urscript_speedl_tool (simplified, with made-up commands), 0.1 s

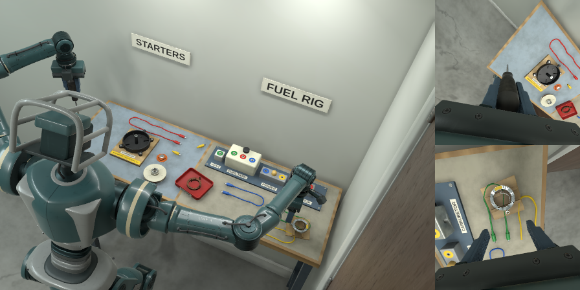R 381 1297 895, -1 100 -1, -30 -1 -95, 73. L -456 1108 1268, 1 100 -1, 100 -1 8, 29. Base. Camera 1387, 6 73 68, 100 -9 0

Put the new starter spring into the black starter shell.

right: speedl(in_tool([0.133, 0.029, 0.039, 0.03, 0.05, -0.27]), a=5)
right: rq_move(86)
left: speedl(in_tool([0.000, 0.000, 0.000, 0.00, 0.00, 0.00]), a=5)
left: rq_move(254)
set_base([0.000, 0.000, 0.00])
